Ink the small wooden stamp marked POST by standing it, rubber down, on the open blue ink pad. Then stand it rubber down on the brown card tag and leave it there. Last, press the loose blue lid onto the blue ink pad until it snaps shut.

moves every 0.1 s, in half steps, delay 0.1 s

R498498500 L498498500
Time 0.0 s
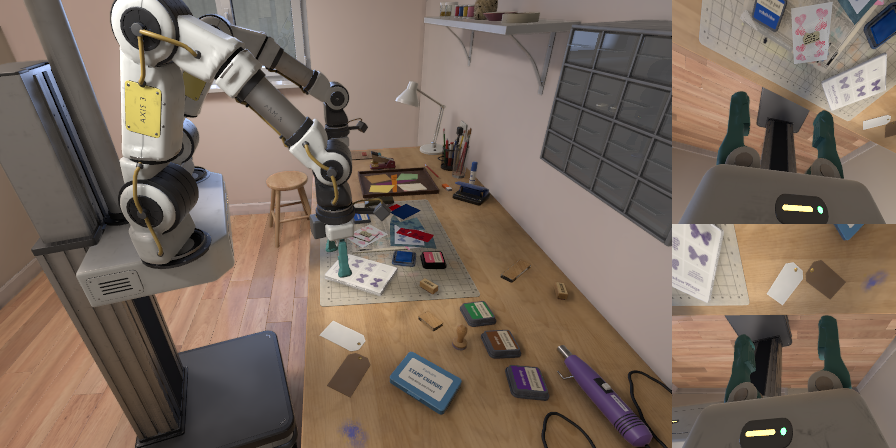C530 R494605396500600500529500404072e435501397 L495600501500600500529500404072e427509490

R504502503500506498500
R513506510498518498500
R527516519499528496500
R540522529499536494500
R555530537499540492500
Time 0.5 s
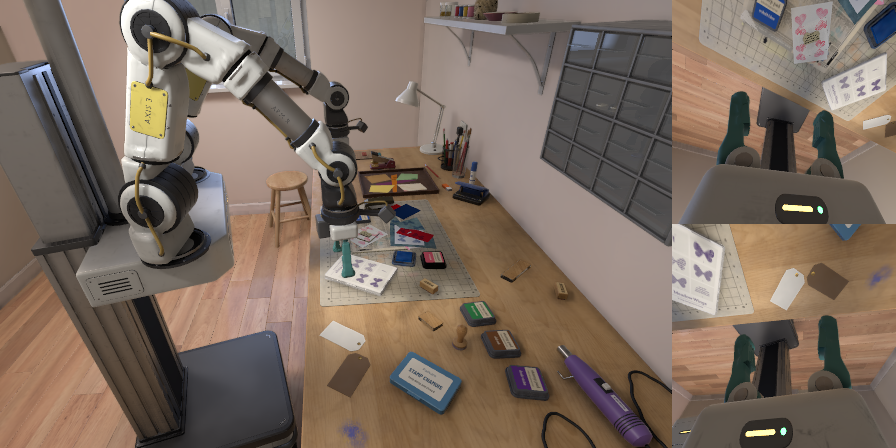C530 R499608399502600499514499401072e440503398 L495600501500600500529500404072e427509490

R564534543499540494474
R570538546497540493500
R569540548497540491500
R571540550497542491500
R569538548499542492500
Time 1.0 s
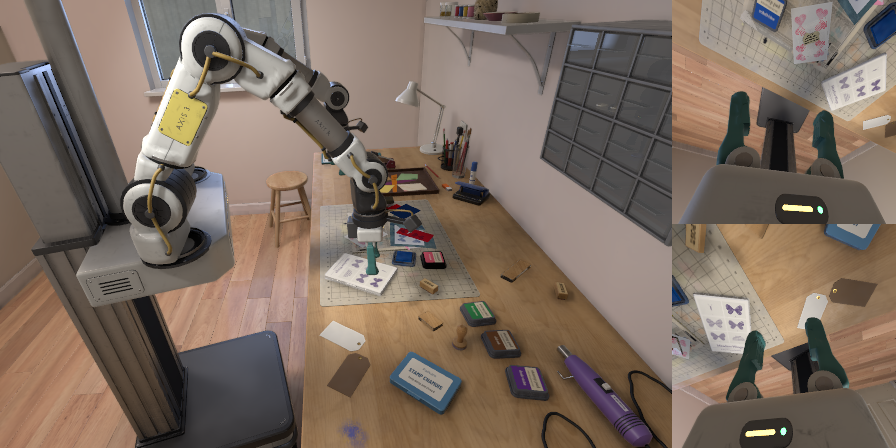C530 R515617410506600495480497402046e456511404 L495600501500600500529500404072e427509489

R569538548499542492500
R569538548500540490500
R571540548498540489500
R571540548497542491500
R571540548499542492500
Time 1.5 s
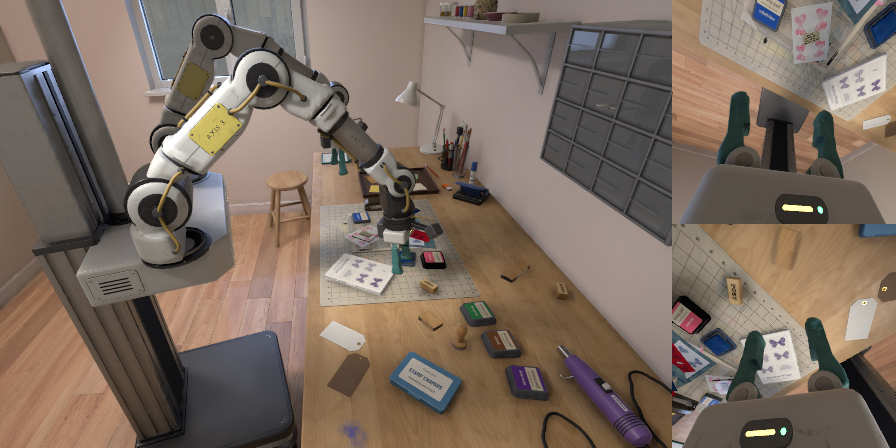C530 R533627421509599491448497415046e468525415 L495600501500600500529500404072e427509489

R571540548499542492500
R564542543499538492500
R555544537499534492500
R538542526499524494500
R520534515
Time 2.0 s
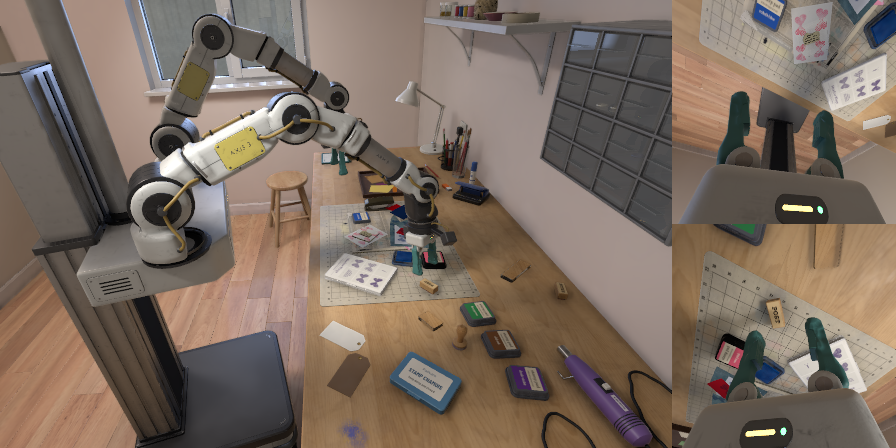C530 R547638431511599487425499434046e476544423 L495600501500600500529500404072e427509489

R507522505
hold
hold
R498498500
hold
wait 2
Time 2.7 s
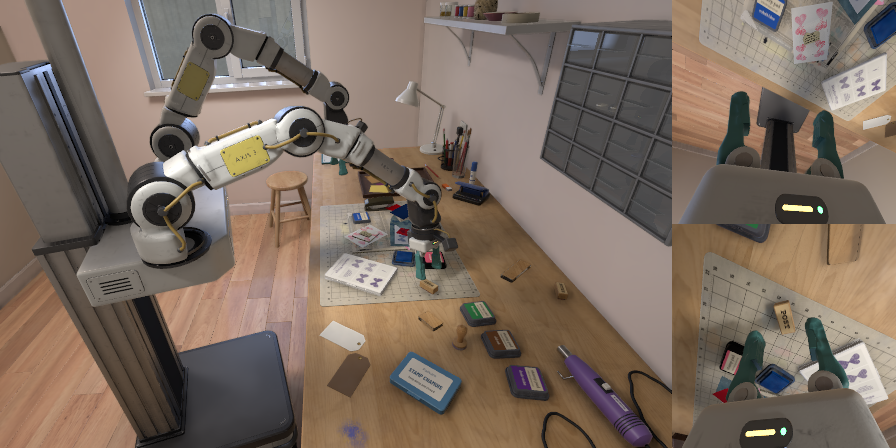C530 R548641432511598487424500435046e477547424 L495600501500600500529500404072e427509489

R498496500
hold
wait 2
R498506500
R496514499500502500500
R496522499
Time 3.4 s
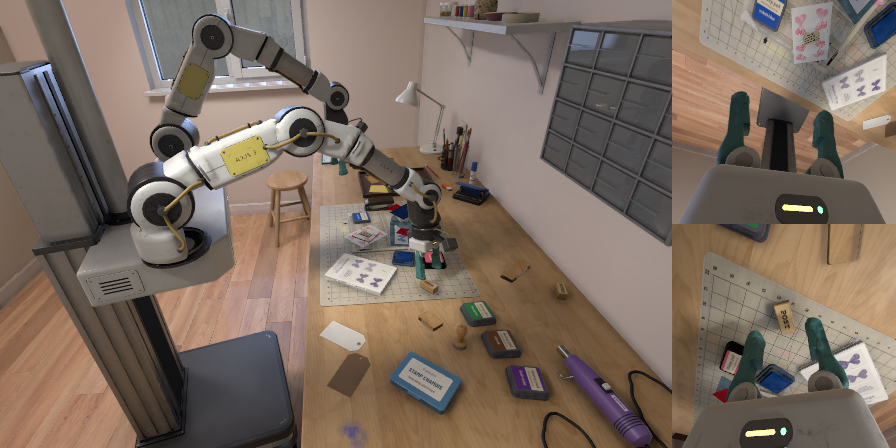C530 R548642432511598487424500435046e477548424 L495600501500600500529500404072e427509489

R498524500
R498526500
R498524500
R498522500
R498516500
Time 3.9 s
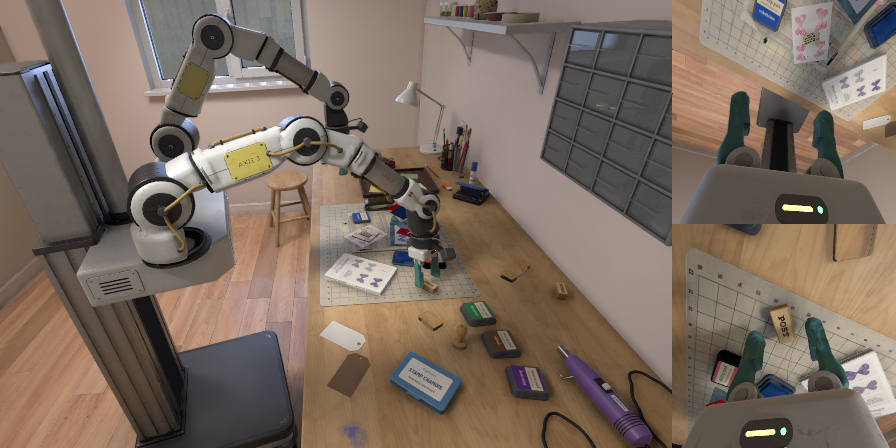C530 R548648432511598487424500435046e478553424 L495600501500600500529500404072e427509489

R498510500
hold
hold
R498498500500502498466
hold
hold
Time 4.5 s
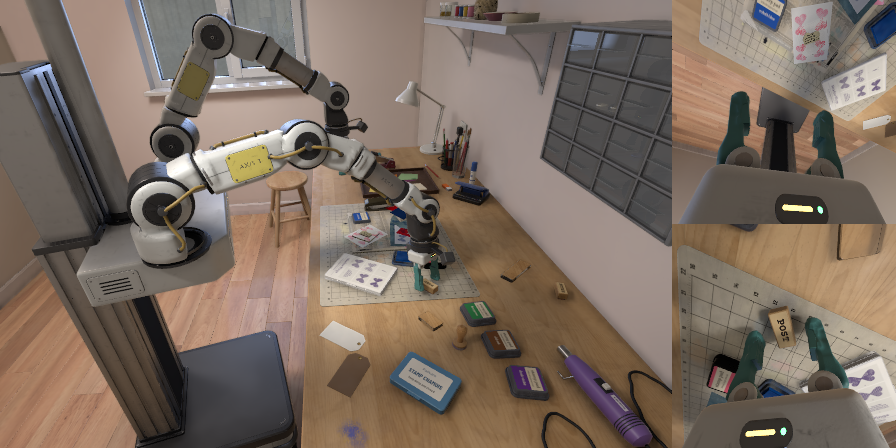C530 R548650432511598487423500436046e478554424 L495600501500600500529500404072e427509489

hold
hold
hold
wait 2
R498484502500490500490
R497470506500478500500
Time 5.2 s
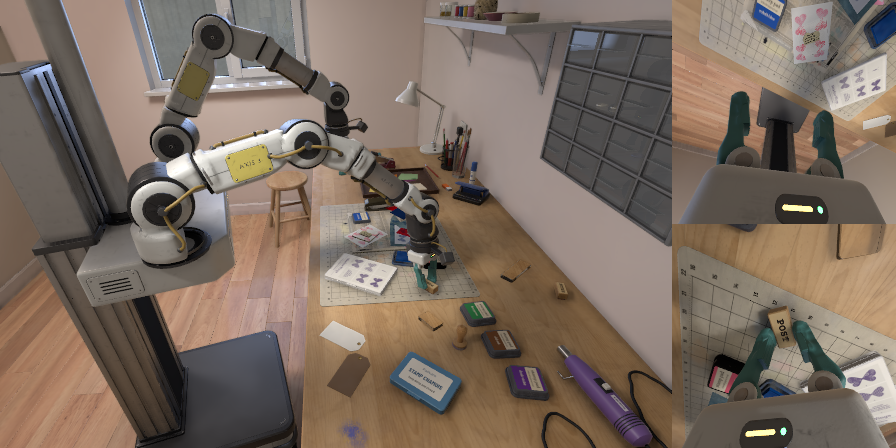C530 R548649432512598487424500435019e478553424 L495600501500600500529500404072e427509489

R493454521500470500500
R485448542500466500500
R479456568500464500500
R472472585500462502500
R469488594500462502500
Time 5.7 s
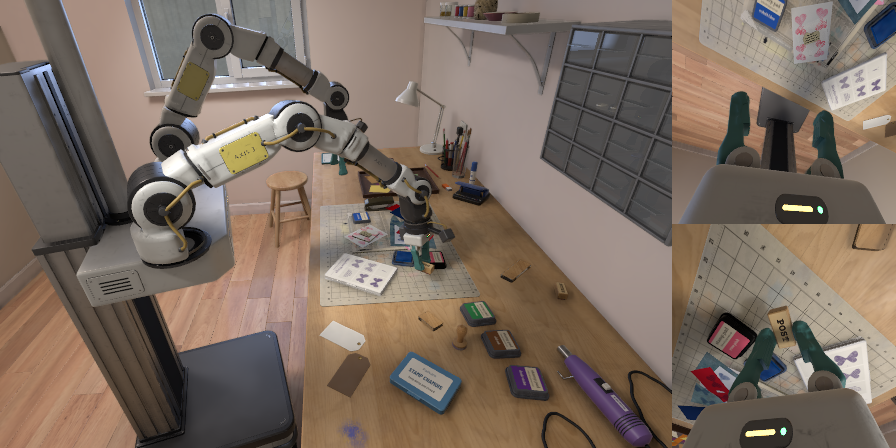C530 R544640443515598491445500416019e475545427 L495600501500600500529500404072e427509489

R468498596500462500500
R471506591502462500500
R476514577502464500500
R484520550502472500500
R490524525500482498500
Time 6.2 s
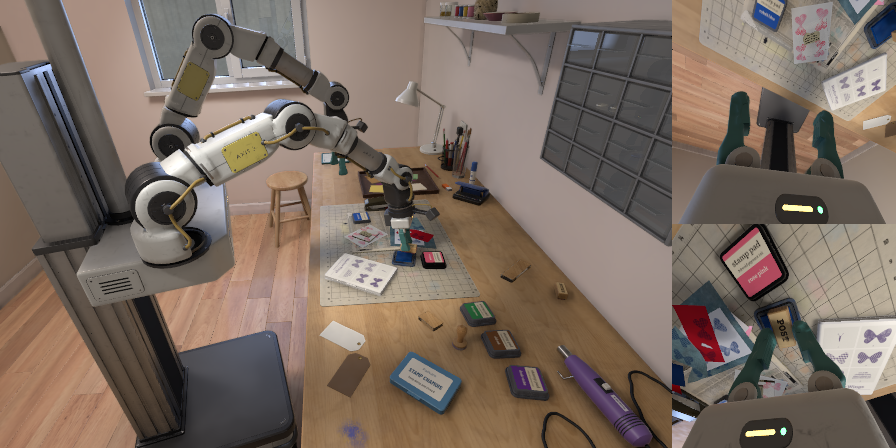C530 R538642463516599496472500404019e472548433 L495600501500600500529500404072e427509489

R495516507
hold
hold
hold
R498500498
R498504498
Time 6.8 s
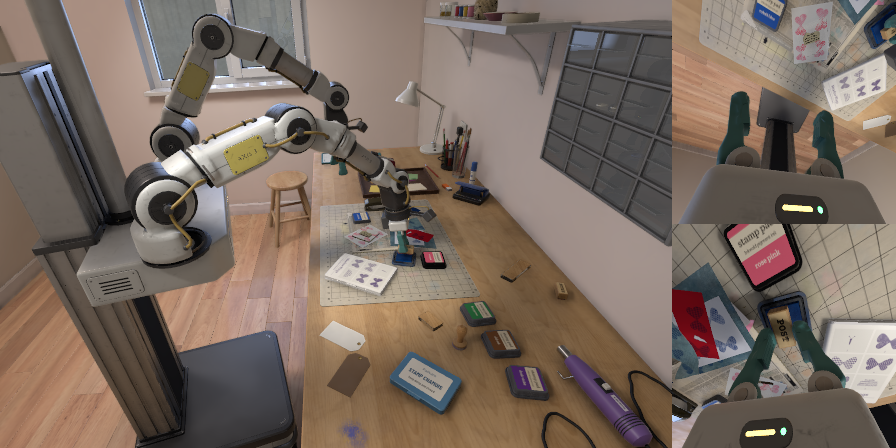C530 R538645464517598496476501403019e472549434 L495600501500600500529500404072e427509489

R498508498
R498510498
R498510498
R498510498
R498510500
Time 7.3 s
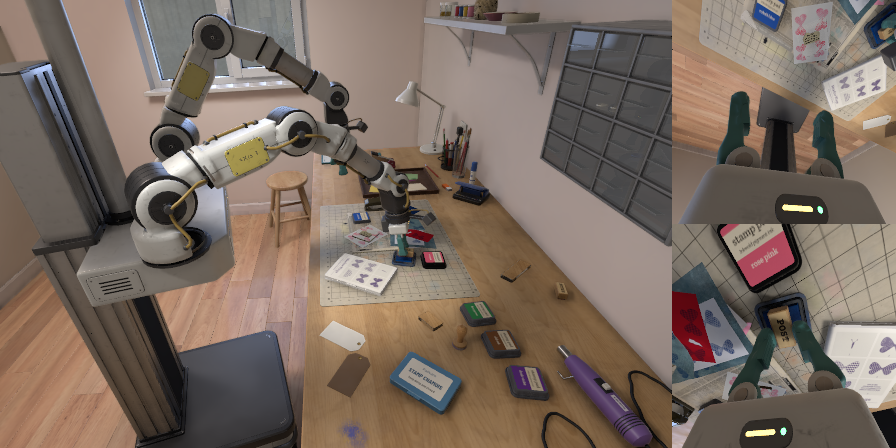C530 R538647464517598496476501403019e472550434 L495600501500600500529500404072e427509489

R498514500
R498498500
hold
hold
hold
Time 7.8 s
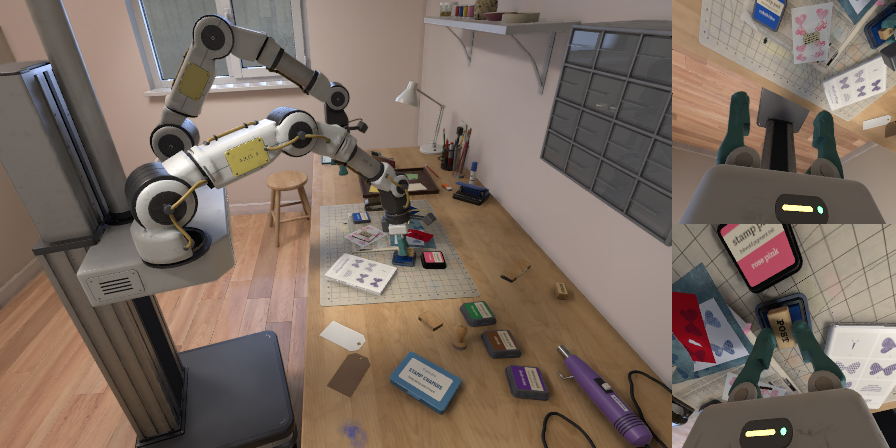C530 R538647464517598496476500403019e472551434 L495600502500600500529500404072e427509489

hold
hold
R498498498500500500513
hold
hold
hold
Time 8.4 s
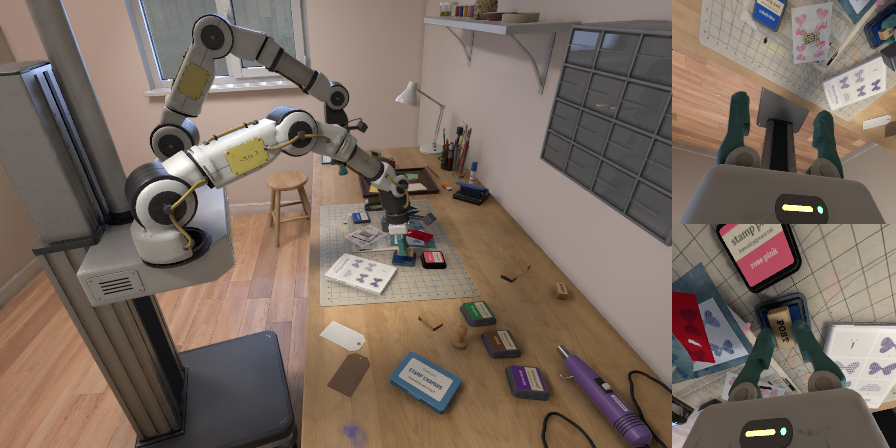C530 R538647464517598496476500403031e472550434 L495600501500600500529500404072e427509489

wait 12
R498498500500500500480
hold
hold
hold
hold
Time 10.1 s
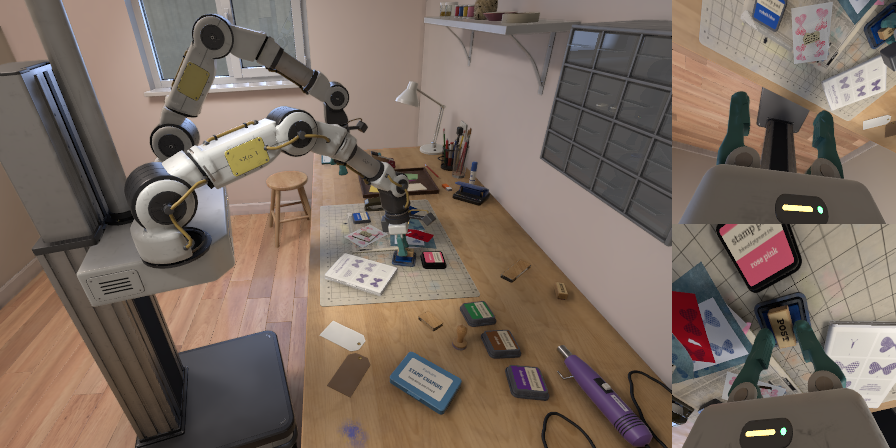C530 R538647464517598496476500403020e472550434 L495600501500600500529500404072e427509489

hold
R498490498
R497474495
R492454485500498500490
R484436463500496500500
R472440437500488500500
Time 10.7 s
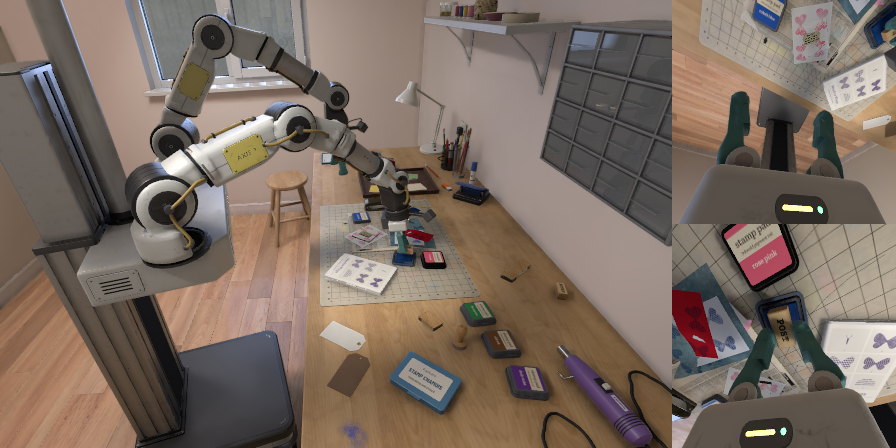C530 R537641462517598496476501403019e471543432 L495600502500600500529500404072e427509489

R461460415500474500500
R455482400500462502500
R452492393500456502500
R452498393500456502500
R450498393500456500500
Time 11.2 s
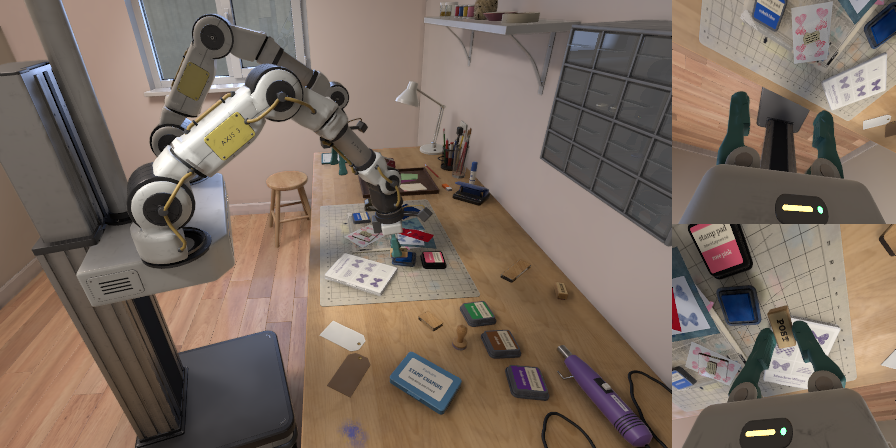C530 R528634441518598501502501400019e468525417 L495600501500600500529500404072e427509490

R450500393500456500500
R451498391500454500500
R450500393500454502500
R452500393500456502500
R452500393500456500500
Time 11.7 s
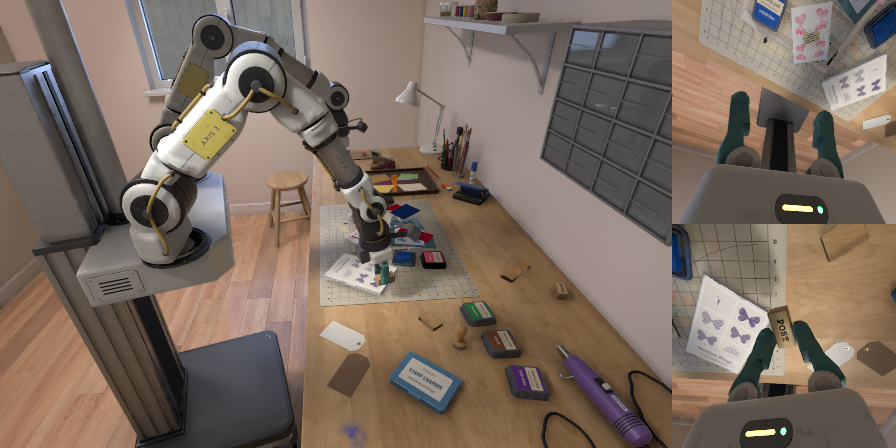C530 R516634415516598508538501407019e465518395 L495600501500600500529500404072e427509490

R452498395500456500500
R452498395500456500500
R450498393500456500500
R452502393500456500500
R450506395498456500500
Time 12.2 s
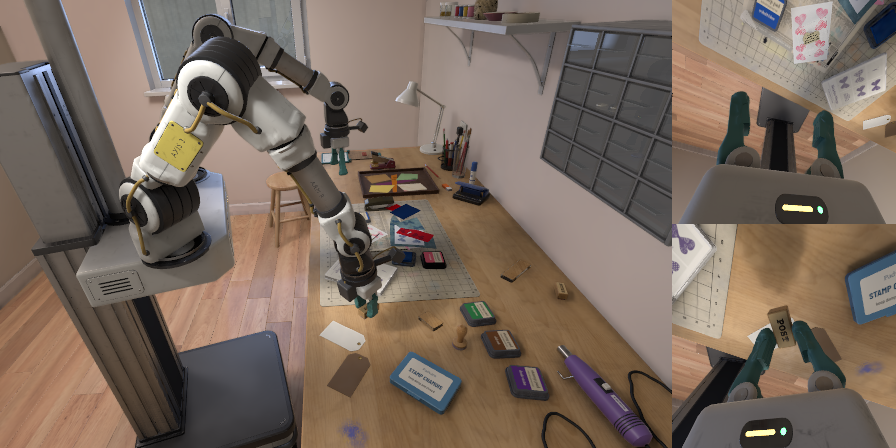C530 R505634390513598513569501427019e456517372 L495600501500600500529500404072e427509490

R456522406498460500500
R464544421500466500500
R476556448500478502500
R486554473
R495534493498496500500
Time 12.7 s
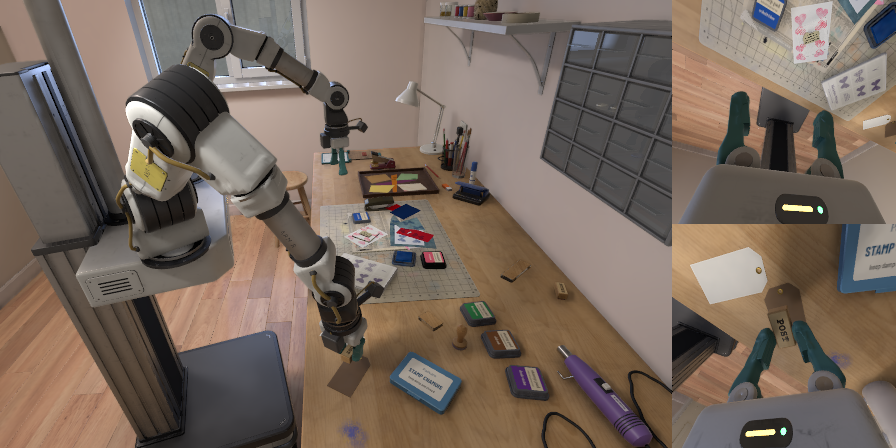C530 R497643371508598517586502449019e453525358 L495600501500600500529500404072e427509490

R496516501
hold
hold
hold
hold
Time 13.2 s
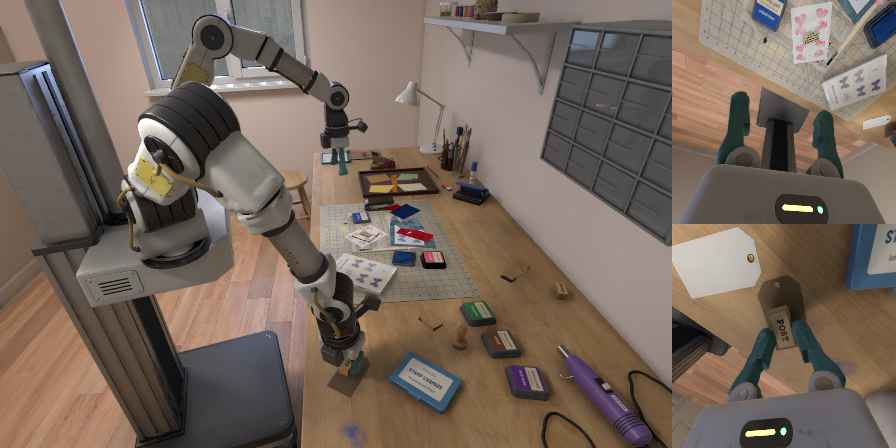C530 R497647371508598516586501449019e455527358 L495600501500600500529500404072e427509490

R500502500
R500506500500502498500
R500508498
R500508498
R500508500498500500500
R500510502
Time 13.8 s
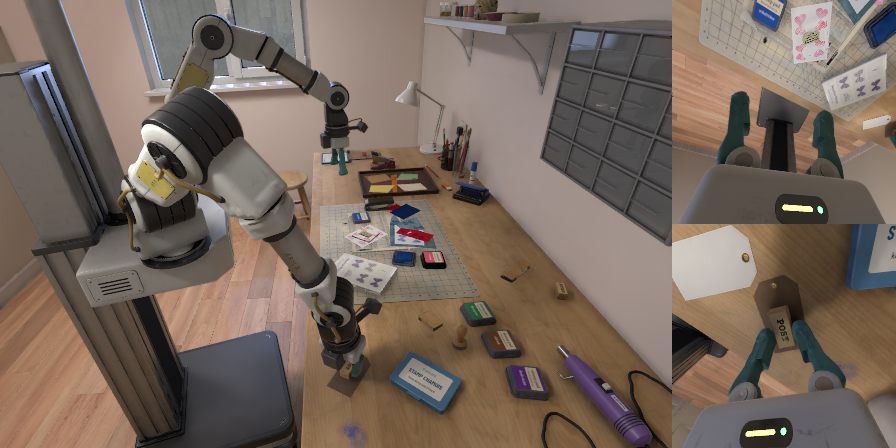C530 R497649370509598516586500449019e456529357 L495600501500600500529500404072e427509490

R500510502
R498508502
R498498500
hold
hold
hold
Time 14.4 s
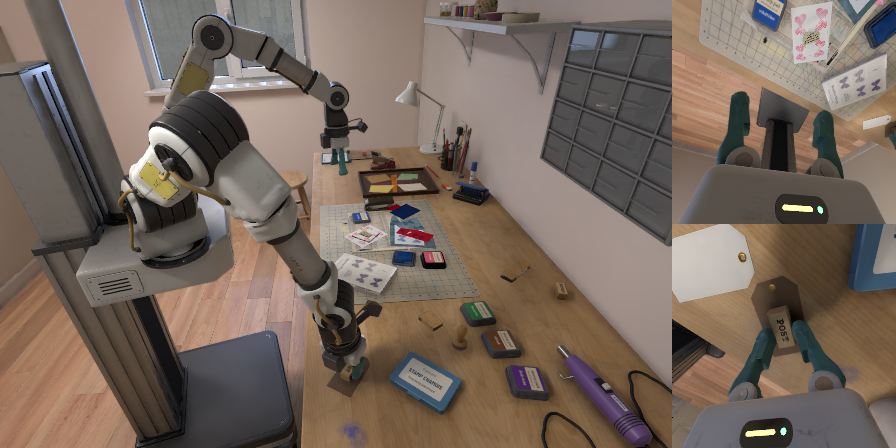C530 R497650370509598515586500449019e457529357 L495600501500600500529500404072e427509490

R498498502
hold
hold
R498498502500500500523
hold
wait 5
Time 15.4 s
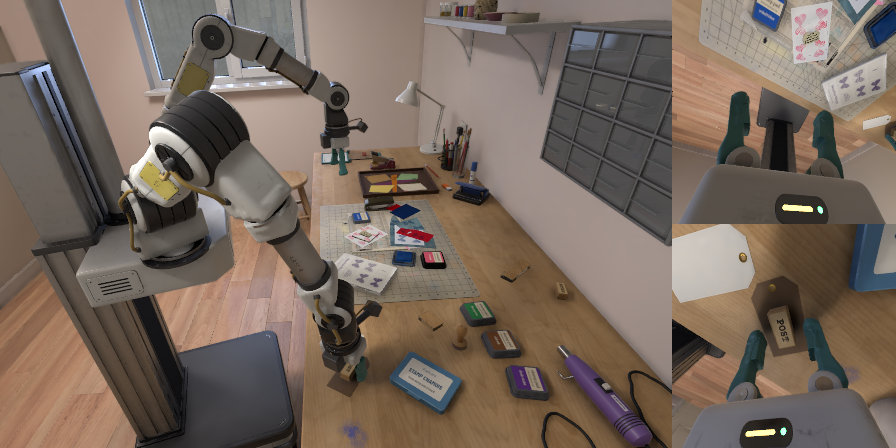C530 R497650370509598515586500449042e457529358 L495600501500600500529500404072e427509490

R498488500
R498474500
R498450500 L501508506500502498500
R496426501 L506522513501504496500
R492404501 L517546523501508492500
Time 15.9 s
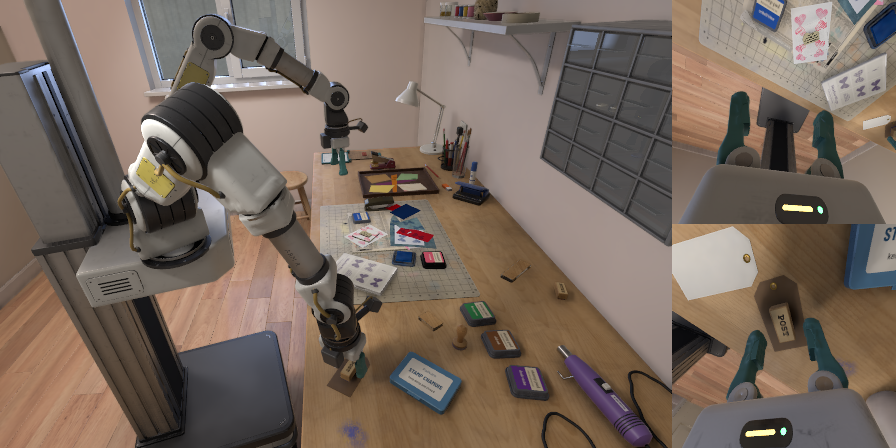C530 R497644370509598515586500449042e452524359 L495601502500600500528500404072e428510490

R484392499 L527570535502510490500
R476390498 L534586542502510488500
R468394497 L537598548502510488500
R468412499 L539600549502510488500
R474436500 L537602548502510488500
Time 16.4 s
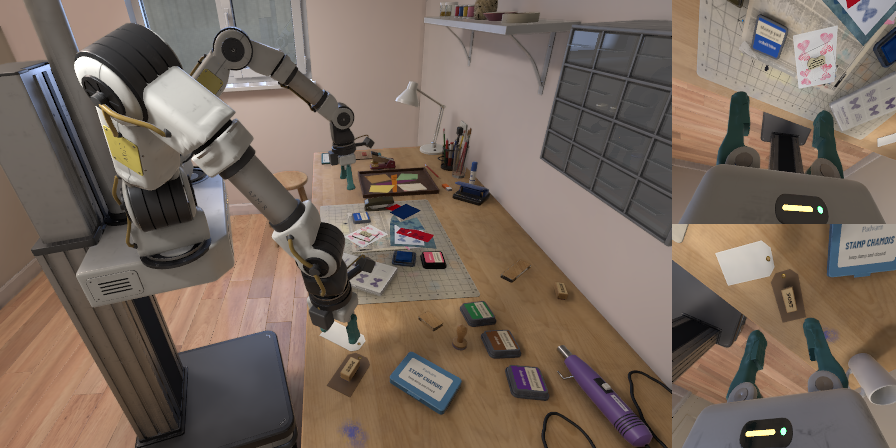C530 R492620370509598515586500449042e434508368 L503619511507600501521499402072e440521496

R484462499 L537600546504512486500
L534596542504512486500
R496494499 L527582533502510488500
L517564521501506492500
L507538509
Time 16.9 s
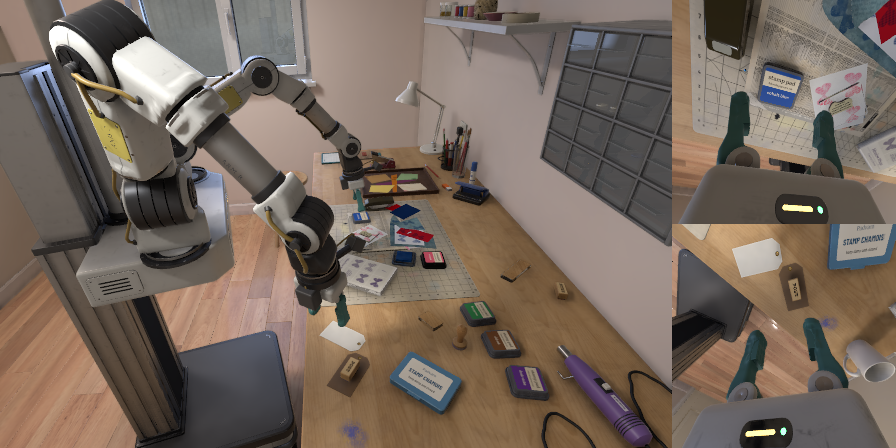C530 R490613370509598515586500449042e431506371 L511642520516599502513500401072e449537504

L501516504
hold
hold
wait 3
L496498499
hold
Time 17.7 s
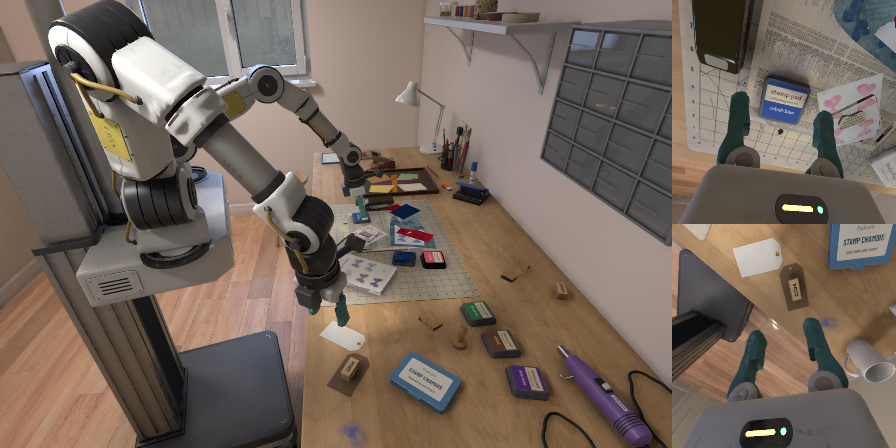C530 R490613370509598515586500449042e431506371 L512645521517599502512500401072e449539504

hold
hold
L498504500
L498512500
L498518500500500498500
L498520500
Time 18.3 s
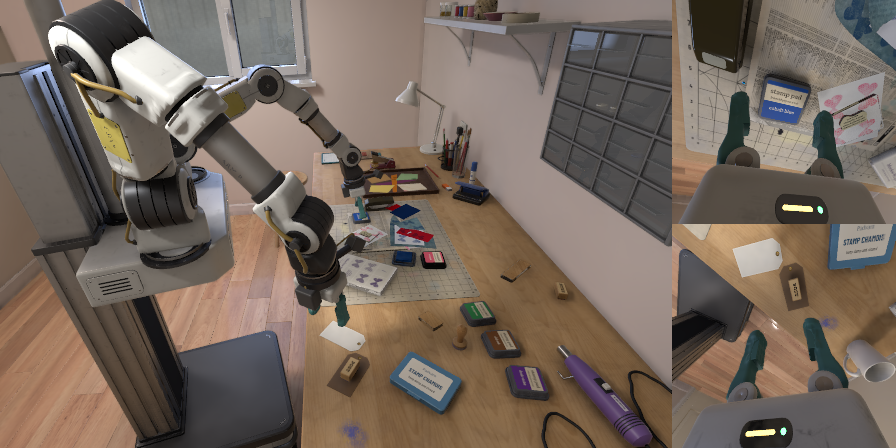C530 R490613370509598515586500449042e431506371 L511647521517599502512500401072e450540505

L498518500
L498518500
L498512500
hold
hold
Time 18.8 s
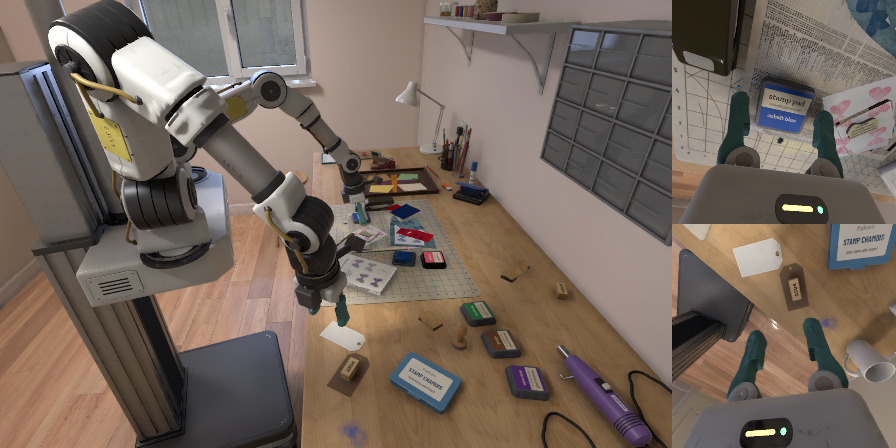C530 R490613370509598515586500449042e431506371 L511651521518598502512500401072e451542505

L498498500500502500474
hold
L500498502500500500500
hold
hold
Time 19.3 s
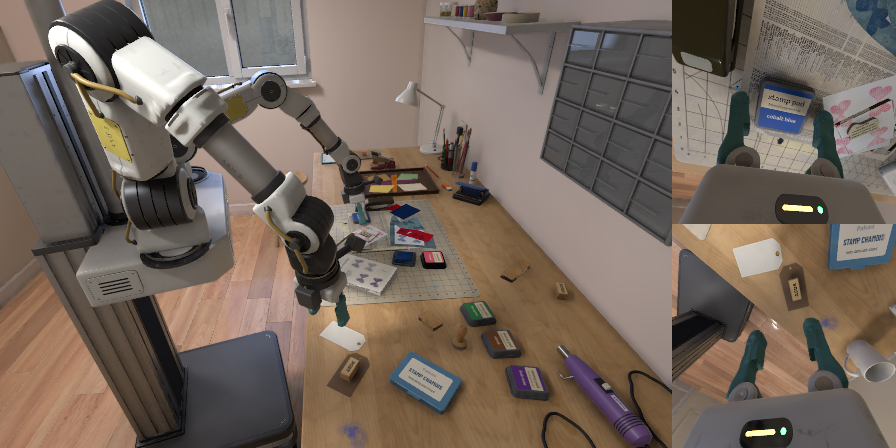C530 R490613370509598515586500449042e431506371 L511651521518598502511500401071e451543505

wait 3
L498498500
hold
hold
L498482498
L501464494
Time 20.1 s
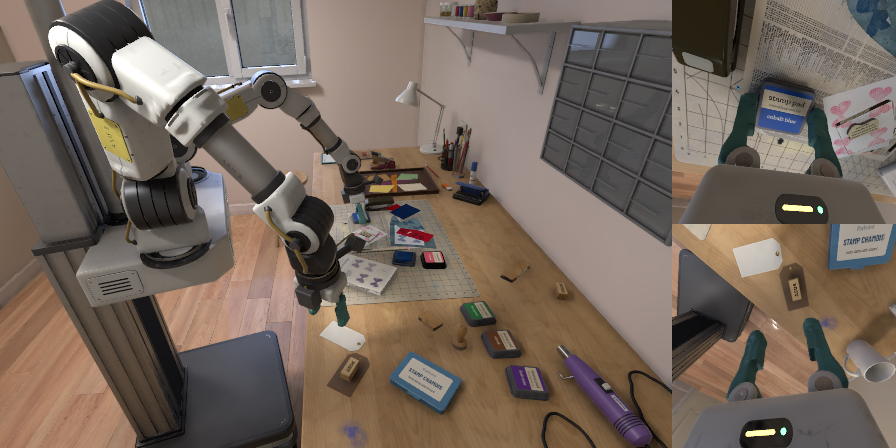C530 R490613370509598515586500449042e431506371 L511650521517598502512500401057e451542505

L510442477500504500500
L519434454500508500500
L534446426500514500500
L543468408500518500500
L547488396500518500500
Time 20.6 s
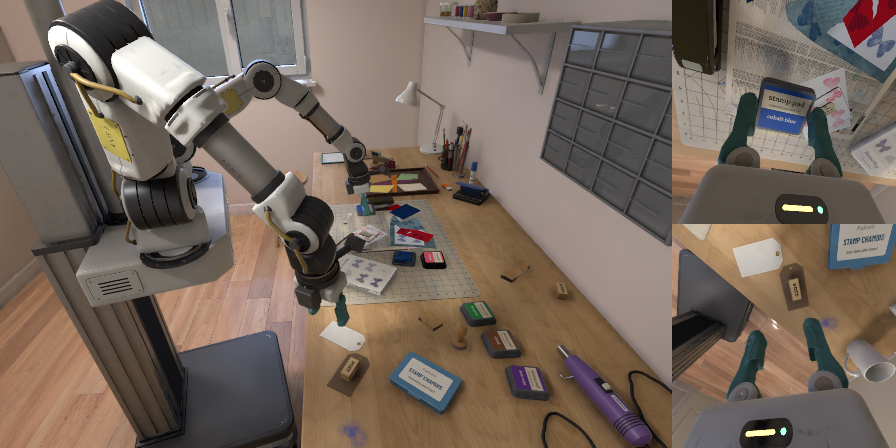C530 R490613370509598515586500449042e431506371 L517638508518598501503500400057e450536497

L547496394500518500500
L549498394500520500500
L549498394498520500500
L547500394498518498500
L547500396498518498500
